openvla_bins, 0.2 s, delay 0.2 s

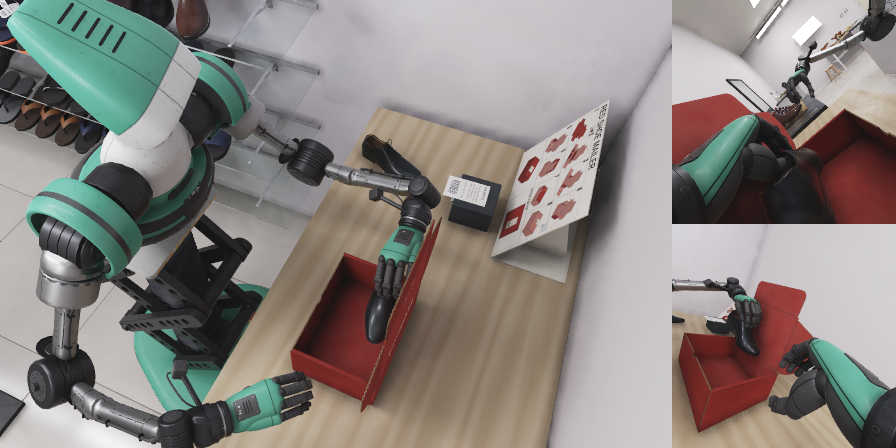R -88 304 997, 46 13 88, 81 -46 -36, 45, tips 14 17 125, 21 77 125, 4 77 126, -13 77 122, -27 79 109. L 104 137 1118, -14 93 34, 42 -25 87, 0, tips 16 -42 124, 21 -59 125, 4 -56 125, -12 -54 122, -27 -56 110. Base. Camera 1952, 1 -60 -80

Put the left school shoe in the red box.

128 128 128 128 128 128 120 128 128 128 128 128 128 128 128 128 128 128 128 128 128 128 126 147 149 128 128 128 0 128 128 128 128 128 128 128 128 128 128 128 128 128 128 128 128 128 128
